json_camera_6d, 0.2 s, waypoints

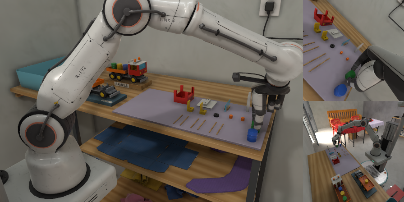R 366 72 848, 4 90 43, 28 -43 86, 13, tips 22 41 176, 22 89 178, 9 62 102, -14 57 91, -30 56 82. Base. Camera 465, -3 -92 -40
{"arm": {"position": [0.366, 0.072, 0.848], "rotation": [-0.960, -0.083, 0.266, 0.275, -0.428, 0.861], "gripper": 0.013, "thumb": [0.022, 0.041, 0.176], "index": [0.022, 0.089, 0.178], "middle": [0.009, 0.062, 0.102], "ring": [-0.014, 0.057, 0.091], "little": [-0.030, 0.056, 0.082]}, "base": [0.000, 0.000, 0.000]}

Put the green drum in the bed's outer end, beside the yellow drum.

{"arm": {"position": [0.365, 0.072, 0.849], "rotation": [-0.960, -0.083, 0.266, 0.275, -0.428, 0.861], "gripper": 0.000, "thumb": [0.023, 0.051, 0.174], "index": [0.023, 0.080, 0.176], "middle": [0.009, 0.062, 0.097], "ring": [-0.014, 0.057, 0.087], "little": [-0.029, 0.057, 0.078]}, "base": [0.000, 0.000, 0.000]}
